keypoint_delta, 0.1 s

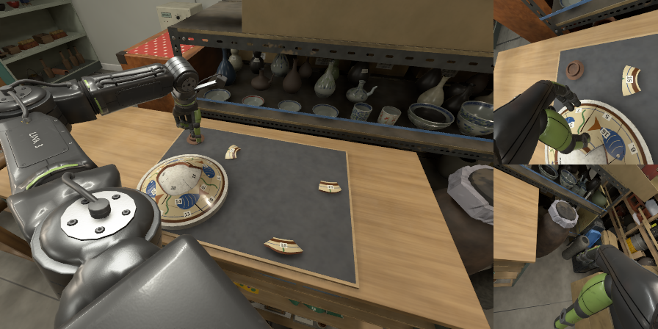R 470 230 -114, 0 100 0, 71 0 70, 96, tips 15 -12 123, 21 106 124, 4 106 125, -13 107 122, -28 104 102. L -163 434 550, 9 95 -29, 36 -31 -88, 47, tips 15 -16 125, 23 -78 125, 6 -78 125, -10 -40 66, -21 -39 59. Base. Head 46 46. Camera 593, 0 72 70, 100 0 0

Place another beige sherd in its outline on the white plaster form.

R501500501499500500499501500 L530506509523511529489501524t499500500i500500500m500500500r500500500l500500499 B500500500 E499500
